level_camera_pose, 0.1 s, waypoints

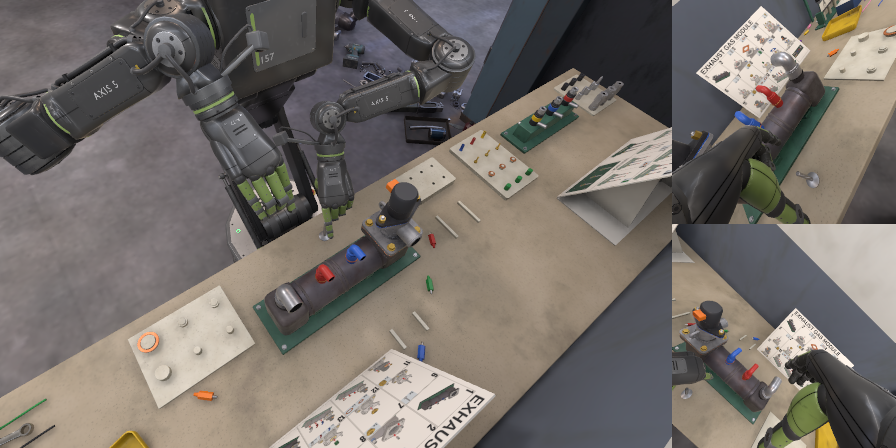R -86 468 356, 0 100 1, 72 0 -69, 91, tips 15 -12 123, 19 106 124, 4 82 122, -13 89 122, -28 97 106. L 21 716 473, 1 100 0, -18 0 98, 71, tips 15 12 123, 15 -105 124, 6 -43 74, -10 -40 66, -21 -39 60. Base. Camera 821, 5 85 53, 100 -6 0
R479617339500600501572500431091t500500500i500500500m500500500r500500500l500500500 L505679368501600500482500598071t500500500i500500500m500500500r500500500l500500500 B500500500

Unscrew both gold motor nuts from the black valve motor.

R479617339500600500572500431071i497500500m503461454r502450448l506442455 L505679368501600500482500598072l501500499 B501500500
